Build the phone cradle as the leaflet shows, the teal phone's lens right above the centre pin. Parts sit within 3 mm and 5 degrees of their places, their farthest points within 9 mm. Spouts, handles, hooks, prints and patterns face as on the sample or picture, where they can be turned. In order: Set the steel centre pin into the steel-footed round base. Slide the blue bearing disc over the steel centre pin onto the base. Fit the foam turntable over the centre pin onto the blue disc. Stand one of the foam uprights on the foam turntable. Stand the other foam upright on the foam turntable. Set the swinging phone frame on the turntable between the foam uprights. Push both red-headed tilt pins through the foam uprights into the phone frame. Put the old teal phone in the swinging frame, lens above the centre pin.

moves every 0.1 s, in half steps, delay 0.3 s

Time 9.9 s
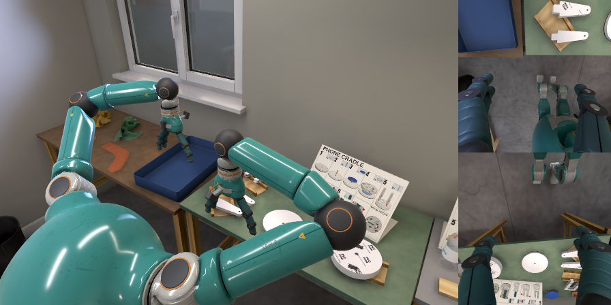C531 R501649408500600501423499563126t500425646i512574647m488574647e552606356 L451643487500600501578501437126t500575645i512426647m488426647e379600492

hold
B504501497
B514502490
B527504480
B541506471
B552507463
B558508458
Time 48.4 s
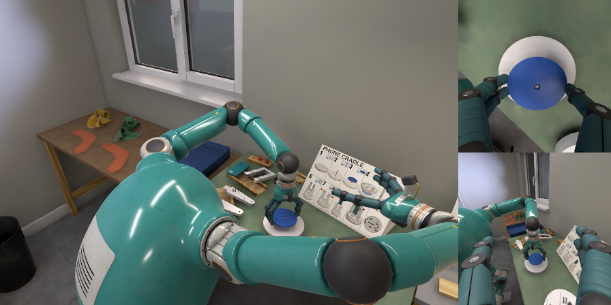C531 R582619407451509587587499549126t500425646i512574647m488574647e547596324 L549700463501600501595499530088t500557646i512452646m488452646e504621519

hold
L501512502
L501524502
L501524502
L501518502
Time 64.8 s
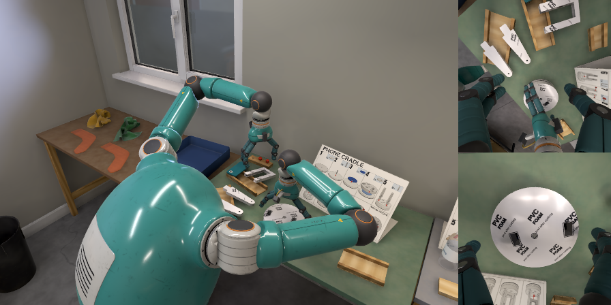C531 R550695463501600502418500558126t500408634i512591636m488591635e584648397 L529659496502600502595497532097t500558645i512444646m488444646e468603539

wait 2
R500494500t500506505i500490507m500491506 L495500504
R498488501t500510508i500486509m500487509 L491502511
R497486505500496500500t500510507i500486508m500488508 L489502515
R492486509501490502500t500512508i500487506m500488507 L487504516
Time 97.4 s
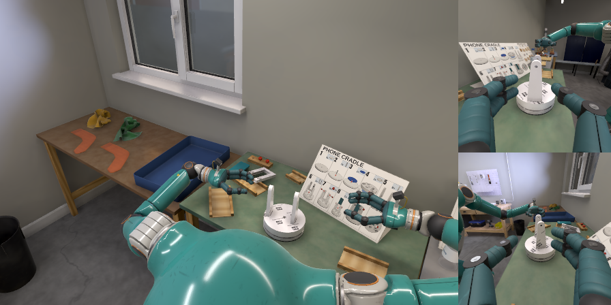C531 R594659432413507549549498587053t500464645i512535647m488534647e644629333 L514675479593506464464501407053t500536645i512466647m488466646e419691441

hold
L500500500
hold
B502501504
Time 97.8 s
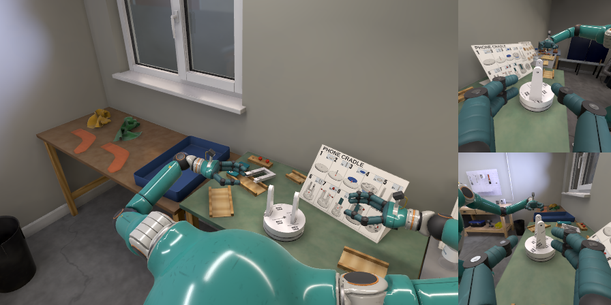C531 R594659432413508549549498587053t500464645i512535647m488534647e644629333 L509669481594510467467500406053t500536645i512466647m488466646e413685442

B505504515
B510508529
B514512543
B518515554
B521517563
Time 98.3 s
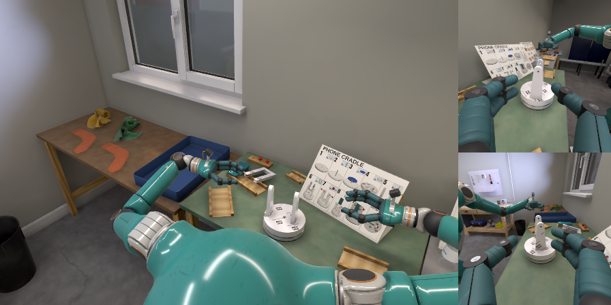C531 R591659436412507547547498588053t500464645i512535647m488534647e644629337 L505668483595510470470500405053t500536645i512466647m488466646e411685441

B523518569
B524520574
B525521576
B524521575
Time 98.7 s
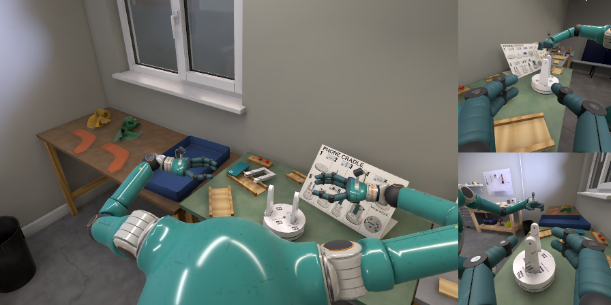C531 R571659460405507531531498595053t500464645i512535647m488534647e641629368 L478669492599510486486500401053t500536645i512466647m488466646e394685436

B523519571
B521517564
B518515555
B515512545
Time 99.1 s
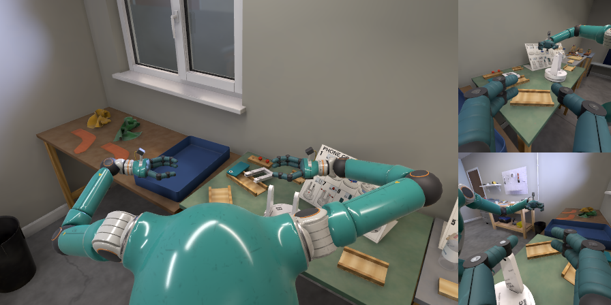C531 R538659486401508509509498600053t500464645i512535647m488534647e627629412 L440669496599510509509500400053t500536645i512466647m488466646e372685422

B511508532
B506505518
hold
hold
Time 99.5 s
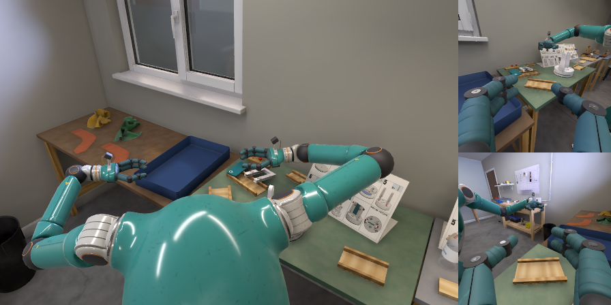C531 R512659499401508493493498600053t500464645i512535647m488534647e610629442 L414669494597510524524500403053t500536645i512466647m488466646e357685409

hold
hold
hold
hold
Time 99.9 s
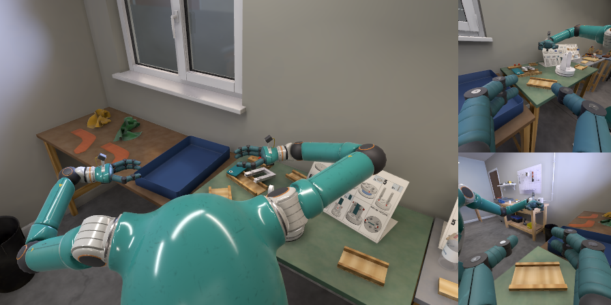C531 R509659500401508491491498600053t500464645i512535647m488534647e606629447 L411669493596510526526500403053t500536645i512466647m488466646e354685407

hold
R507514515509492492500t500493500i500507500m500507500
R515530529520484483500t500485500i500515500m500515500
R521546546529478472500t500478500i500522500m500523500
R527556556532474464500i500518500
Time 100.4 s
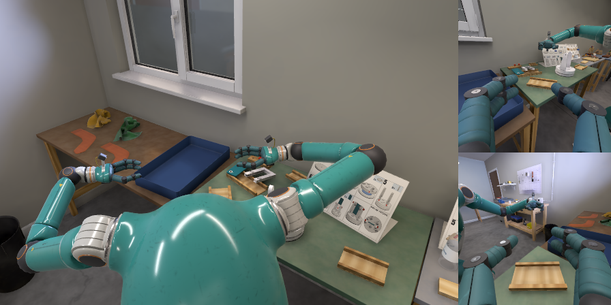C531 R509659500401508492491498600053t500464645i512535647m488534647e606629447 L411669493596510526526500403053t500536645i512466647m488466646e354685407

R533562566535472454500t500490500
R540564571532474449500t500496500
R546562574530476443500
R547558576528478441500
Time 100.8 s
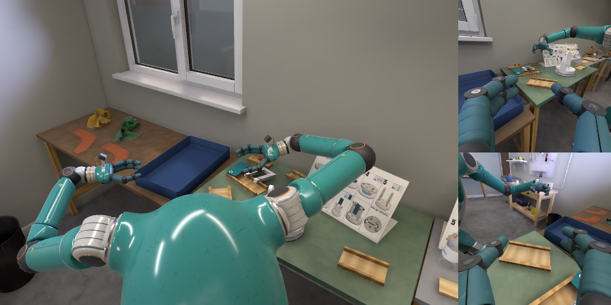C531 R514668509406528480475482595093t500444646i512554647m488555647e601632456 L411669493596510526526500403053t500536645i512466647m488466646e354685407

R550548576524482439500
R551542575520488438500
R553530571520492438500
R550522565519494442500
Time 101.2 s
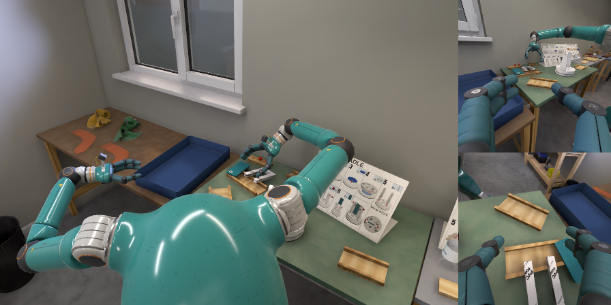C531 R524682525429567476450477583100t500441646i512558647m488558647e589633469 L411669493596510526526500403053t500536645i512466647m488466646e354685407

R543512553514498451500
R532508541510500462500
R518504521506500479500
R505502506
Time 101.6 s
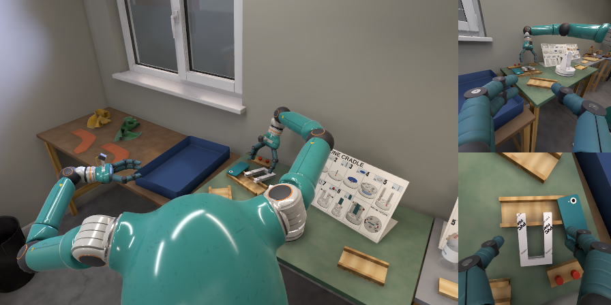C531 R535690540466593483437491577101t500441646i512558647m488558647e575630478 L411669493596510526526500403053t500536645i512466647m488466646e354685407

hold
R500500500
R500504500
R496520498
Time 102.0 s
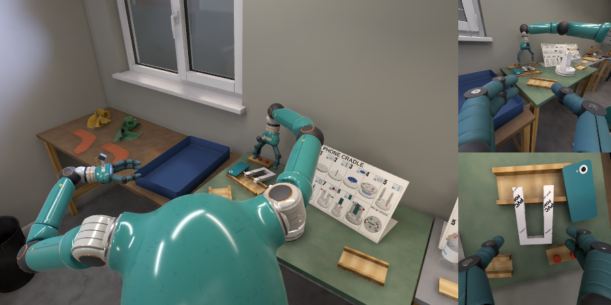C531 R540691545483598487436499577101t500441646i512558647m488558647e569629481 L411669493596510526526500403053t500536645i512466647m488466646e354685407

R493540495
R491552492
R491552492502500499500e504512499
R490544495
R492534497
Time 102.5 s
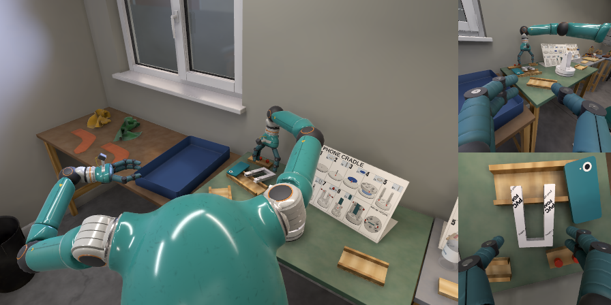C531 R539696545483598488436499577101t500441646i512558647m488558647e569631481 L411669493596510526526500403053t500536645i512466647m488466646e354685407

R496520498
hold
hold
hold
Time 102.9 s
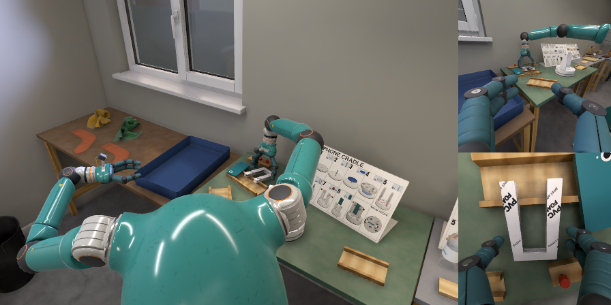C531 R537705544484598488436499577101t500441646i512558647m488558647e569634481 L411669493596510526526500403053t500536645i512466647m488466646e354685407

Rt500509500i500493500m500492500
Rt500513500i500489500m500488500
Ri500489500m500488500
Ri500489500m500488500
Rt500503500i500489500m500495500
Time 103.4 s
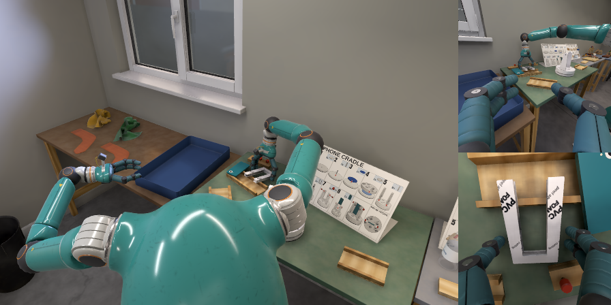C531 R537706544483598488436499577093t500445646i512555647m488554647e569634481 L411669493596510526526500403053t500536645i512466647m488466646e354685407

Rt500495500i500499500m500499500
Rt500505501i500496500m500494500
Rt500515500i500491499m500487499
Rt500517500i500487499m500486499
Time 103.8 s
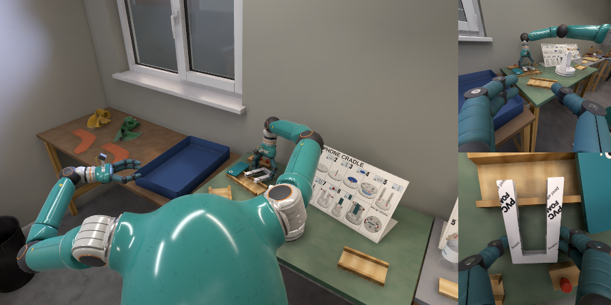C531 R537706544483598488436499577076t500451646i512544647m488545647e569634481 L411669493596510526526500403053t500536645i512466647m488466646e354685407

Rt500520498i500482498m500481498
Rt500521497i500482497m500480497
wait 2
R502476499i500484498m500482498 L505494503497500500500t500496500i500505500m500505500
R502450499502494499500 L509488508494500502500
R505434496508470493500 L513484510491500502500t500496500i500505500
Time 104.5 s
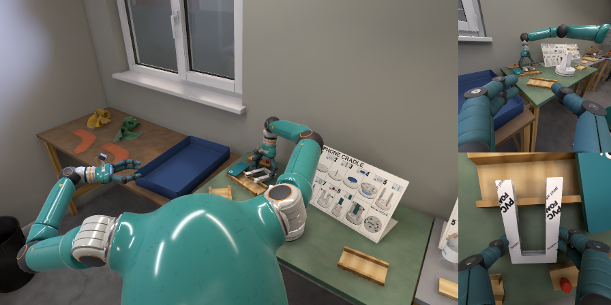C531 R537706544484598488436499577073t500451646i512542647m488542647e569634481 L411669493596510526526500403053t500536645i512466647m488466646e354685407

R505432490512446490500 L515484511491500502500t500496500i500505500m500505500
R498436483515428484500 L517482514490500503500t500496500i500504500
R490444479517416480500 L519478516487500503500t500496500
R482452479517412477500 L523474517486498502500t500492499i500507499m500506499
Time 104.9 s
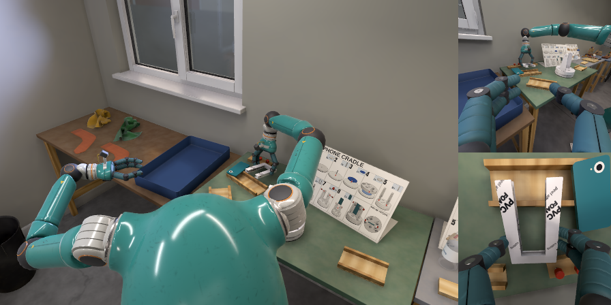C531 R538698543487599489429498571073t500451646i512542647m488542647e570630480 L413667495596511526526496404045t500532645i512470647m488470646e354683409

R476454478517414477500 L524472519486498502500t500498500i500501500m500501500
R471456475516414476500e508464485 L525470520485500505500t500493498i500506498m500506499
R464458473515416474500e505464485 L527468522483500504500t500502501i500498501m500498501
R458460473515416474500 L528468523483500504500i500498501
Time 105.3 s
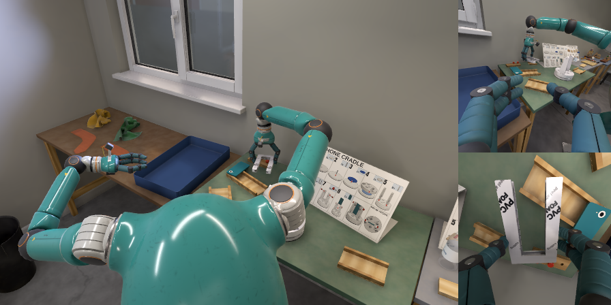C531 R537685539504600500402504519073t500451646i512542647m488542647e574621477 L417662498596515525527488404035t500527645i512474647m488474646e353679414

R452462472515416474500 L529468525483498504500
R448464471515416471500 L531466524483498504500i500498500
R441466469517418467500 L530466522483500504500
R436470468518420466500e483474499 L527468522483500504500
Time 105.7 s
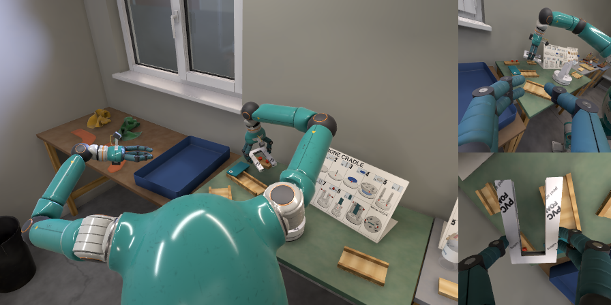C531 R530676534517596520412524459073t500451646i512542647m488542647e575614474 L423656503595521523527477406033t500525645i512476647m488475647e354672422

R429472469517420464500e477472501 L527470522483498504500
R424472467518420463500e473476505 L525472520484498503500
R420476466518422463500e467480507 L523474517487500503500
R413478464520424462500e458478510 L519478516489500502500
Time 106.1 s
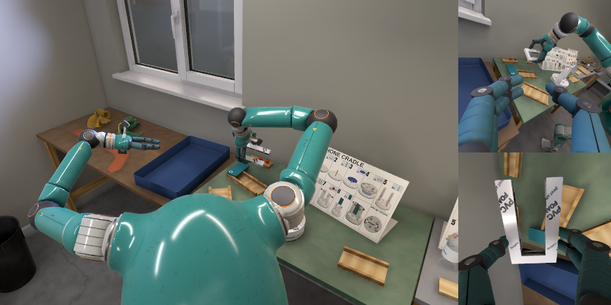C531 R518669528519587545459549423073t500451646i512542647m488542647e574610473 L429649508594527520529466410035t500527646i512474647m488474647e357665431

R408480463523426459500e448480513 L517482514489500502500
R402480463524426458500e440478513 L515482511491498502500
R401484464526428457500e433478511 L512486508494498502500
R395484464527430455500e426476509 L505492506
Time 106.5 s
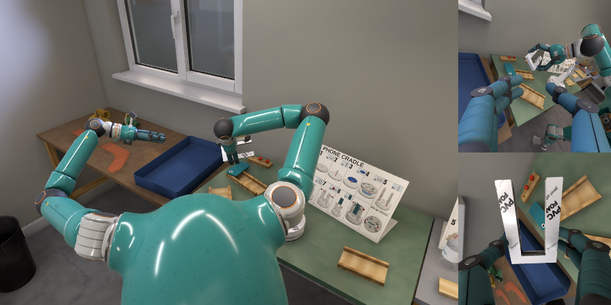C531 R500664521510574566522563426073t500451646i512542647m488542647e566605474 L434643512593531517530457415035t500527646i512474647m488474647e360659438

R389486463527432455500e420478505 L503498503
R391490465526438459500e423482503
R400492467525446465500e428484499
R418494475521458472500e438488495
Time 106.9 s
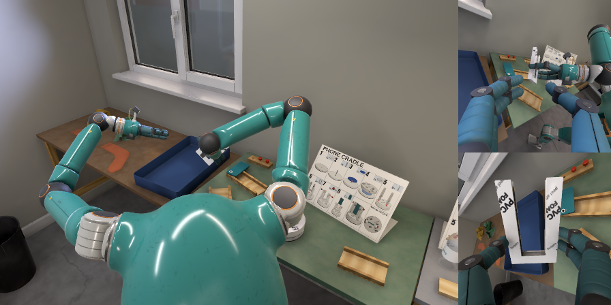C531 R478659514492559580573558465073t500451646i512542647m488542647e552600477 L436640514593533517531454417035t500527646i512474647m488474647e362656441

R437498483514470480500e454492495
R465498490508484491500
R489498496503494497500
R500500500
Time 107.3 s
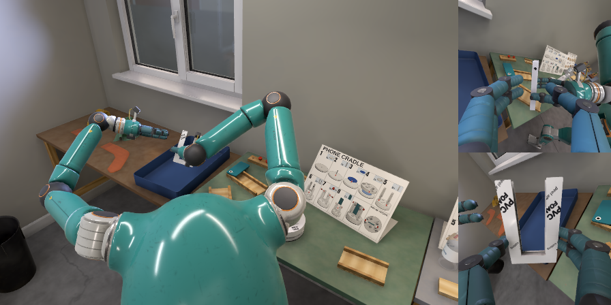C531 R456657507473548583592537508073t500451645i512542647m488542647e536596477 L436640514593533517531454417035t500527646i512474647m488474647e362656441

hold
hold
hold
L513504502
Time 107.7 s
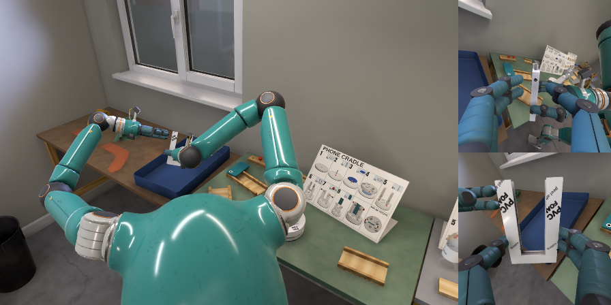C531 R452657505469546583593533516073t500451645i512542647m488542647e533596476 L436640514593533517531454417035t500527646i512474647m488474647e362656441

L525508505500502500500
L534510505
L534510505
L531508502
L524506503
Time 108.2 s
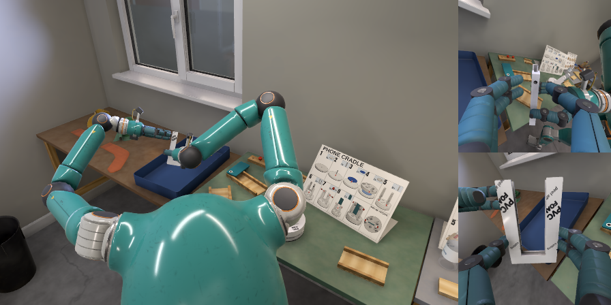C531 R452657505469547583593533516073t500451645i512542647m488542647e533596476 L440641514593533516531454417035t500527646i512474647m488474647e363656442

L514504501
hold
hold
hold
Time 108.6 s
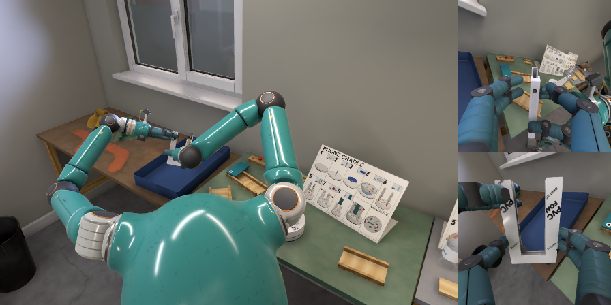C531 R452657505469547583593533516073t500451646i512542647m488542647e533596476 L446643515593533516531454417035t500527646i512474647m488474647e366657444

Lt500495500i500505500m500506500
hold
Lt500495500i500505500
Lt500495500i500505500m500506500
Lt500495500i500505500m500506500
Lt500495500i500505500m500506500
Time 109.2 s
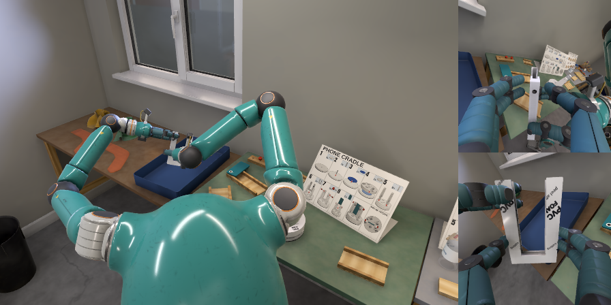C531 R452657505469547583593533516073t500451645i512542647m488542647e533596476 L446643515593533516531454417029t500523646i512477647m488478647e366658444

Lt500495500i500505500m500506500
Lt500495500i500505500m500506500
Lt500495500i500505500m500506500
Lt500500499i500505500m500501499
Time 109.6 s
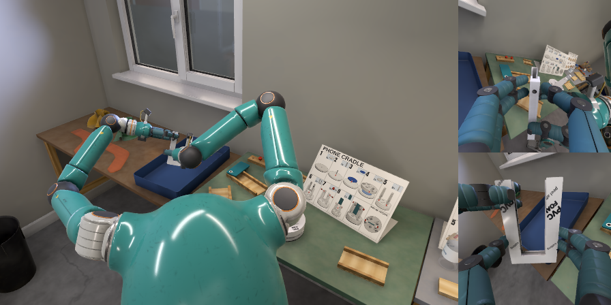C531 R452657505469547583593533516073t500451645i512542647m488542647e533596476 L446643515593533516531454417017t500518646i512482647m488484647e366658444

Lt500498499i500501500m500503499
Lt500488495i500508497m500511496
Lt500477489i500514493m500518492
Lt500471485i500520490m500523489
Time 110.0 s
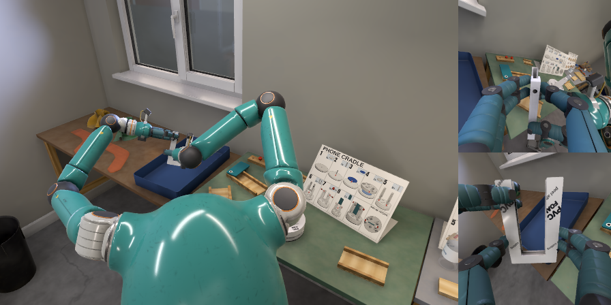C531 R452657505469547583593533516073t500451645i512542647m488542647e533596476 L446643515593533516531454417011t500515646i512487647m488487648e366658444

L500500500t500473485
hold
hold
Rt500511500i500492500m500491500
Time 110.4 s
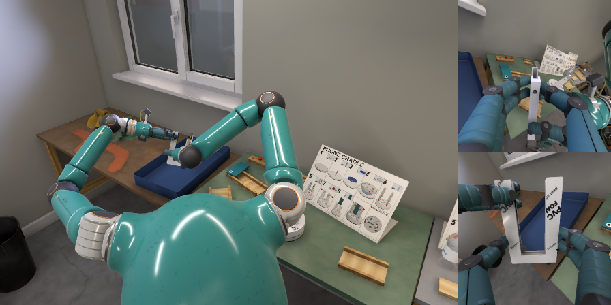C531 R452657505469547583593533516073t500451645i512542647m488542647e533596476 L446643515593533516531454417007t500513645i512488646m488488647e366658444

Rt500501500i500500501m500500501
Rt500498500i500501500m500501500
Rt500497500i500502500m500502500
Rt500497500i500503499m500503499
Rt500493500i500510500m500510500
Rt500495500
Rt500498500m500507500
Rt500501500
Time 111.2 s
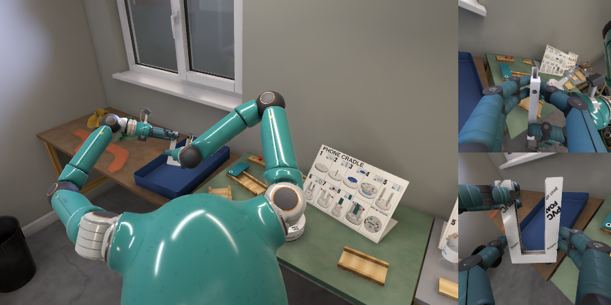C531 R452657505469547583593533516080t500448646i512545647m488545647e533596476 L446643515593533516531454417007t500513645i512488646m488488647e366658444

hold
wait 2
R507490481 L487506516503502500500
R514478461 L472510535504504499500
R522462446500500497500e518486493 L452504549510506497500
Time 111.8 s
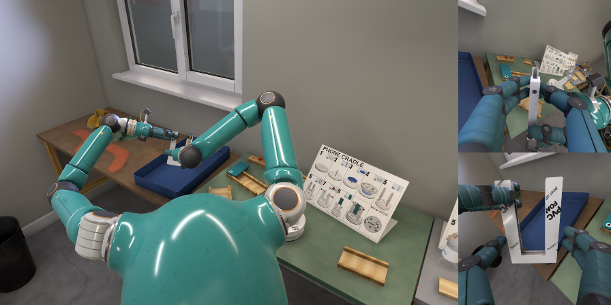C531 R452657505469547583593533516092t500445646i512554647m488554647e533596476 L446643515593533516531454417007t500513645i512488646m488488647e366658444

R530450437499500493500e526492496 L444498545520510493500
R540438436498498489500e535488491 L470494499531516487500
R547426441498498486500e544482486 L505494445535520483500
R554416446497496484500e557474477 L537492418531516484500
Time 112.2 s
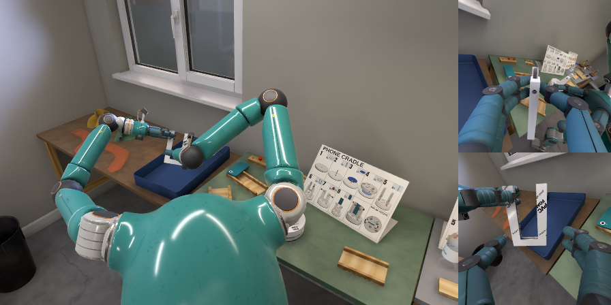C531 R455652498469547583593532516092t500445646i512554647m488554647e535593475 L440644521594531515528457414007t500513645i512488646m488488647e369657447

R560414456497494484500e567482477 L556490412524510488500
R566414475497490481500e584492475 L572486415518508490500
R570418498496488480500e595510479 L577484421515508490500
R572424525497484481500e605526478 L582480430515508487500
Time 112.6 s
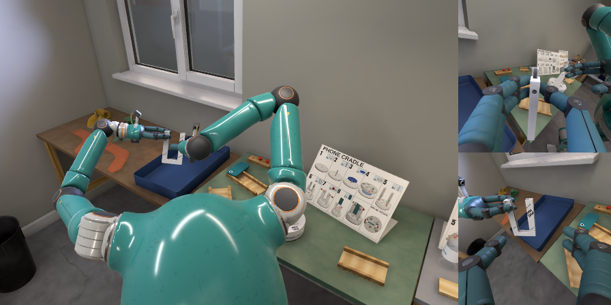C531 R465638485472551582596523518092t500445646i512554647m488554647e544590472 L440643514598519509513476404007t500513645i512488646m488488647e368665443

R570436551498482483500e606532472 L584476435515506487500
R562450568501482486500 L584474444515504490500
R551466575504482489500 L579474451512504490500
R536480569503484492500 L567478461509504492500
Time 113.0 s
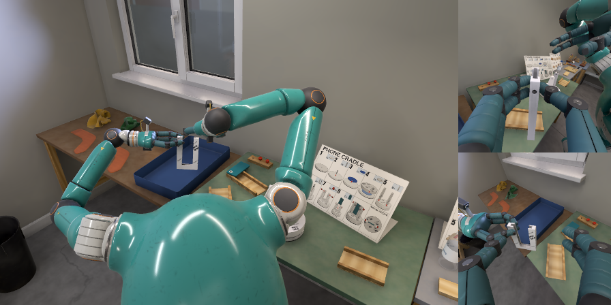C531 R479620484472556578596511527092t500445646i512554647m488554647e564591467 L456639497599510505506488401007t500513645i512488646m488488647e367673439

R524490556505490493500 L550486473506502495500t500475486i500521490m500523489
R512496532 L527490485
R503498510502498499500 L508496493
R498498501
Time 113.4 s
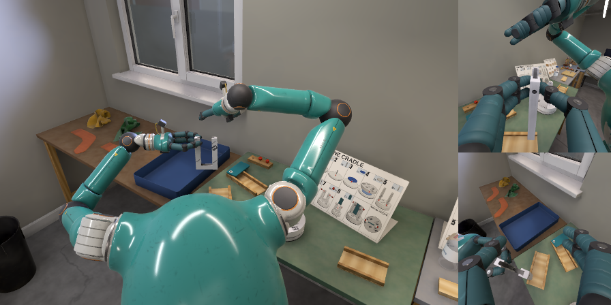C531 R490612499467557575592502539092t500445646i512554647m488554647e581599462 L473634486600503503503497400007t500513645i512488646m488488647e372676442

hold
B500500499
B499498492
B497495478
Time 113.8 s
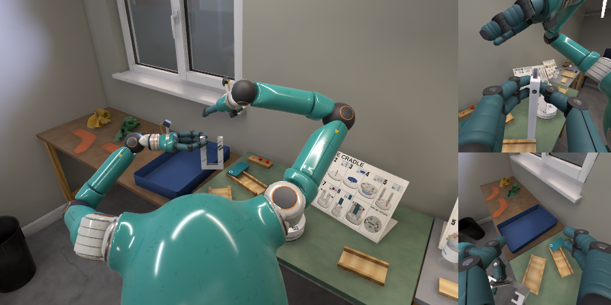C531 R492611503466557575591500542092t500445646i512554647m488554647e583601462 L477632484600501503503499400007t500513645i512488646m488488647e373676443

B495492462
L504500499 B494489449
B493487439
B492486432
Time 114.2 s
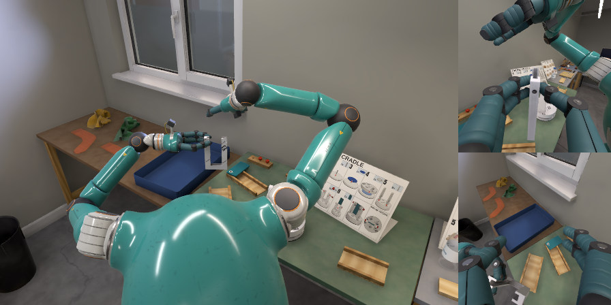C531 R498611502469557576593500537092t500445646i512554647m488554647e586601459 L483632484600501498498499400007t500513645i512488646m488488647e376676445

B491485429
B491485429
B491487434
B492489443
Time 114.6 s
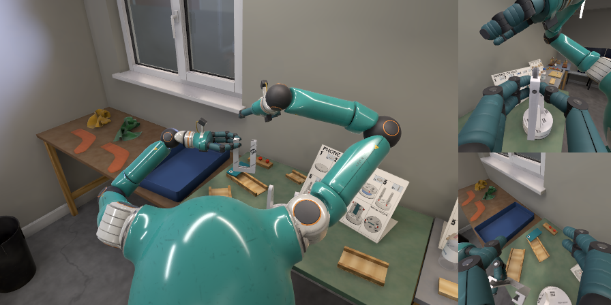C531 R529611495484557581598500520092t500445646i512554647m488554647e605601437 L510632479598501480480499402007t500513645i512488646m488488647e396676461

B494491454
B497493468
B499496483
hold
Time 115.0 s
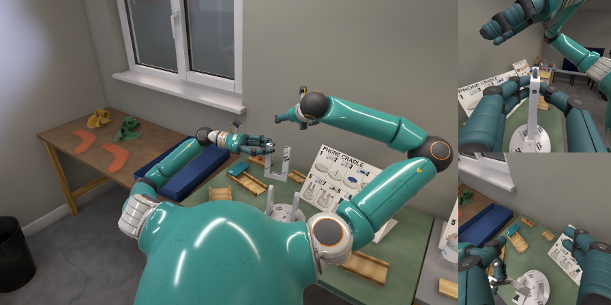C531 R557611481499557582600500501092t500445646i512554647m488554647e622601409 L535632469592501462462499408007t500513645i512488646m488488647e421676473

hold
hold
hold
hold
